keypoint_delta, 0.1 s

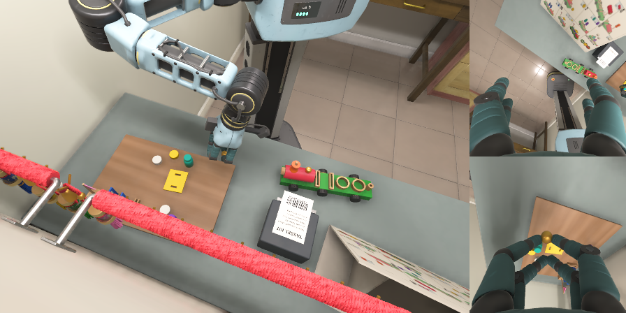R -29 557 341, -28 96 -1, 2 0 -100, 11, tips 19 -15 130, 19 12 131, -19 5 130, -19 -6 130. L 522 201 285, 0 100 0, -97 0 -24, 112, tips 19 66 131, 19 -66 131, -19 -66 131, -19 66 131. Base. Camera 1463, 2 86 51, 100 -3 0

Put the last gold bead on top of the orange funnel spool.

R589492495502501489501501511t500510496i500482492m500484491r500515492 L501500500499500501499501501 B500500500
